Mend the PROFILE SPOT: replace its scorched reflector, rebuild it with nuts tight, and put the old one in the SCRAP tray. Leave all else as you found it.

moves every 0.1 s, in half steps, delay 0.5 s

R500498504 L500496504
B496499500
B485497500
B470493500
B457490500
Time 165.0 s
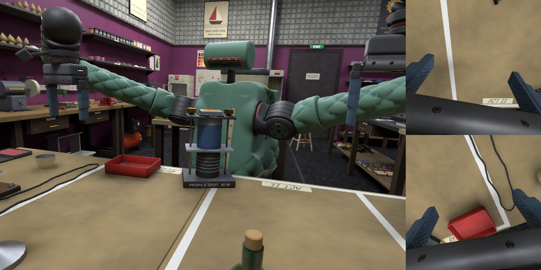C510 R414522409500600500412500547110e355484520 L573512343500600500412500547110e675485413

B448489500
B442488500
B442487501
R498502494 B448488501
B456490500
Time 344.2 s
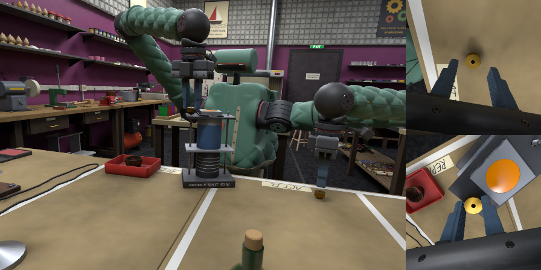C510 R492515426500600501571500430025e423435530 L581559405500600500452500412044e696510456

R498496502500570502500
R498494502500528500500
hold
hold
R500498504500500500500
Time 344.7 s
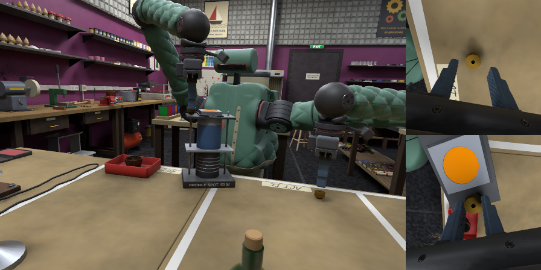C510 R492515426500600500486500401025e440421536 L581559405500600500452500412044e696509456

hold
hold
hold
R498496502498450500510
R498496502498404500509
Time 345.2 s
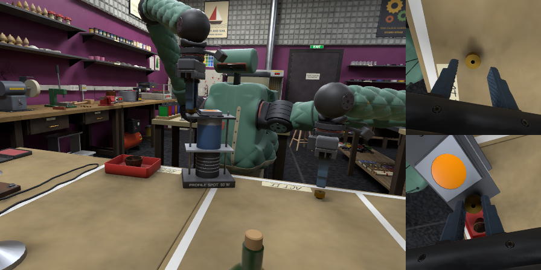C510 R492515426501600500473501404024e442420537 L581559405500600500452500412044e696509456

R498496502500384500500
R500496502500384500500e438560460
R500498504500384500500
R500496504500386500500
R500496504500384500500e452566463
R498498502500382498500
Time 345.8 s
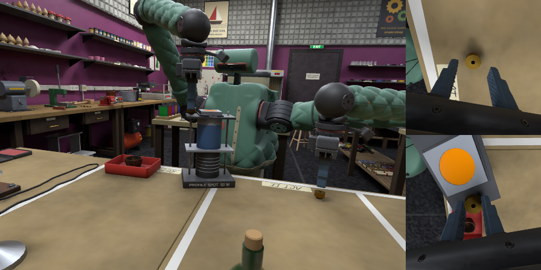C510 R492515426500600500517500401034e432427533 L581559405500600500452500412044e696509456

R500498502500384498500e462564464
R498498502500384500500
R500496504498384500500
R500498504500382500500e472560466
R500498504500386500500
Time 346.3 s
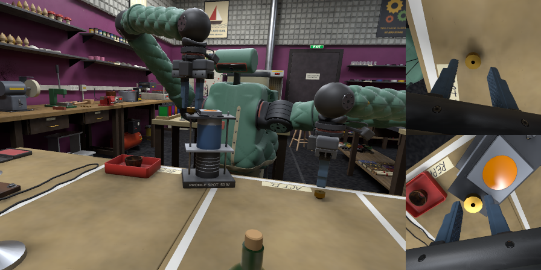C510 R492515426499600500594501467033e417442527 L581559405500600500452500412044e696510456

R502496504500386500500e482556467
R500498504500384500500
R498498502500384500500e486556469
R498498502500384500500
R500496504500386500500e492552469
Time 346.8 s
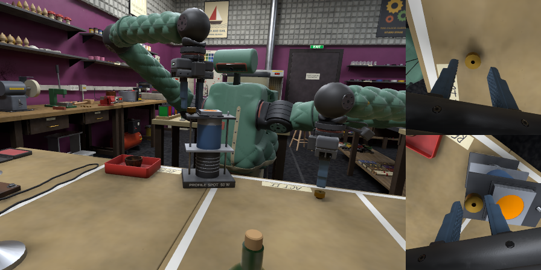C510 R492515426500600500575500567033e408456521 L581559405500600500452500412044e696509456

R500498504500386500500
R500498502500382500500e496550472
R500498502502384500500
R500496504500386500500e500546474
R500498504500384500500
